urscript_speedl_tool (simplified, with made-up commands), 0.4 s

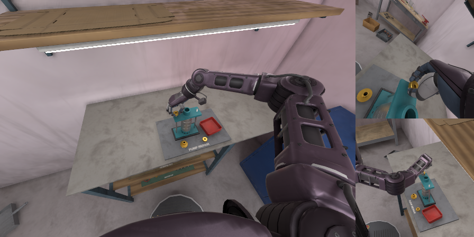R -7 425 367, -1 100 0, -100 -1 -9, 16, tips 10 25 104, 20 50 104, 6 57 106, -9 35 47, -18 35 43. Base. Head -7 52. Camera 1523, 0 78 62, 100 0 0

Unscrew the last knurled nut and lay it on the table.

speedl(in_tool([0.003, 0.000, 0.008, 0.00, 0.00, 0.00]), a=5)
rq_move(248)
set_thumb([0.004, 0.001, 0.000])
set_index([0.000, 0.002, 0.003])
set_middle([0.000, 0.000, 0.000])
set_ring([0.000, 0.000, 0.000])
set_little([0.000, 0.000, 0.000])
set_base([0.000, 0.000, 0.000])
set_head([0.00, 0.00])
